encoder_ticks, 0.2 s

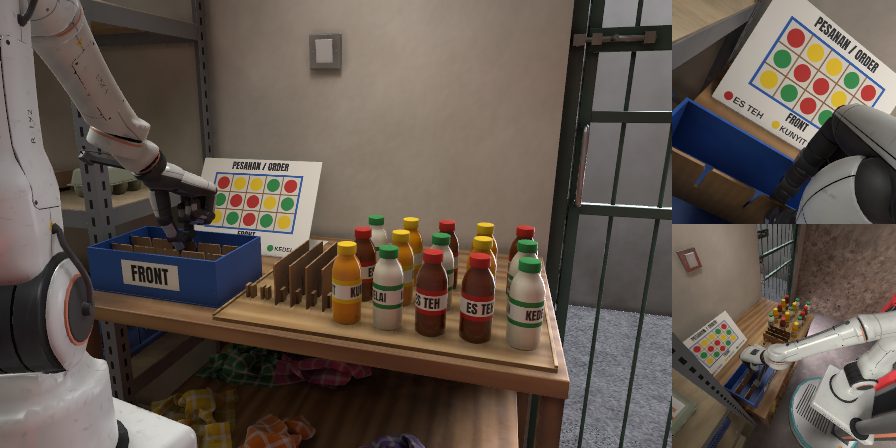R joints -34 -1 125 -61 31 67, 545 252 83, 11 1 -99, 99 4 11, 0, tips 21 54 176, 23 77 179, 9 64 89, -14 61 79, -31 59 72. Torso joints 385. Camera -200 -496 379, 86 45 -25, 46 -89 0
1657,2039,3474,1355,2402,2806,0,21,54,176,23,77,179,9,64,89,-14,61,79,-31,59,72,385

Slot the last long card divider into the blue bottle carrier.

1656,2030,3467,1375,2414,2777,4,21,48,176,22,84,178,9,64,92,-14,60,81,-31,58,74,385
